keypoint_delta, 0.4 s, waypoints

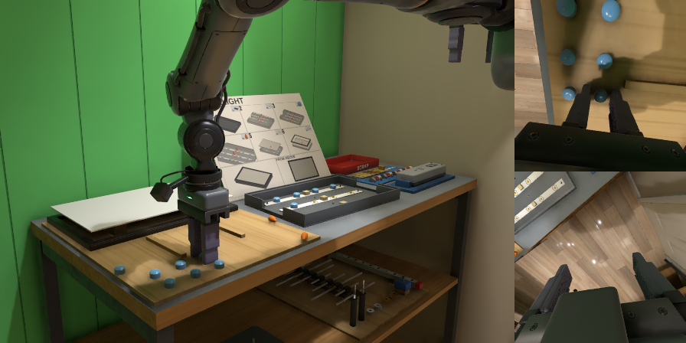R 490 -28 1040, 0 100 0, 95 0 31, 94. L -95 321 747, 0 100 0, -62 0 78, 30. Base. Camera 342, 0 22 97, 100 0 0

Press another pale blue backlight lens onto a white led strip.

R500500500 L500500500519500477481500524 B500501499
